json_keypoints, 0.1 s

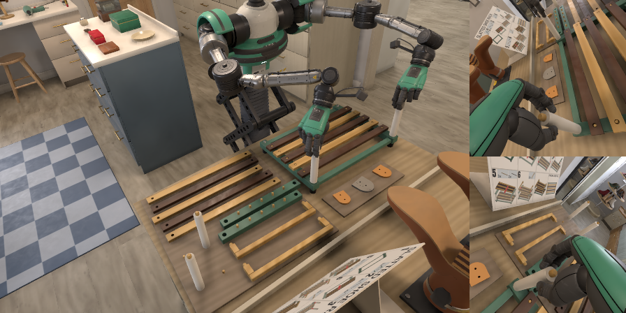R 638 -210 190, 0 0 -100, 39 -92 0, 19, tips 15 29 124, 24 62 125, 6 64 125, -10 43 56, -22 42 51. L 636 188 190, -1 1 -100, -29 96 1, 19, tips 13 -29 124, 24 -61 125, 6 -64 124, -10 -43 56, -22 -42 51. Base. Camera 1185 -773 839, -68 34 -65, 53 84 -11
{"right": {"points": [638.8, -210.1, 310.1, 630.9, -192.4, 190.1, 646.0, -228.4, 190.1], "thumb": [15.2, 29.1, 124.1], "index": [24.0, 62.3, 125.5], "middle": [5.5, 64.0, 124.9], "ring": [-9.9, 43.1, 55.8], "little": [-21.8, 41.8, 50.6]}, "left": {"points": [637.1, 186.5, 309.9, 630.7, 206.6, 190.2, 642.0, 169.5, 189.6], "thumb": [12.7, -28.8, 123.8], "index": [24.4, -61.2, 124.6], "middle": [6.4, -64.1, 123.8], "ring": [-9.8, -43.3, 55.6], "little": [-21.9, -41.6, 50.9]}, "base": [0.0, 0.0, 0.000]}

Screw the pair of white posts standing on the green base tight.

{"right": {"points": [638.4, -210.6, 309.6, 623.3, -195.8, 189.7, 652.7, -225.2, 189.5], "thumb": [15.1, 27.7, 124.1], "index": [24.0, 64.1, 125.4], "middle": [5.5, 65.9, 124.9], "ring": [-9.9, 42.7, 55.8], "little": [-21.4, 41.8, 50.5]}, "left": {"points": [636.9, 187.1, 309.9, 623.1, 204.7, 190.2, 649.8, 172.8, 189.6], "thumb": [13.7, -27.4, 123.8], "index": [24.4, -63.8, 124.6], "middle": [6.4, -66.0, 123.9], "ring": [-9.9, -42.8, 55.7], "little": [-21.2, -40.8, 51.6]}, "base": [0.1, 0.1, 0.000]}
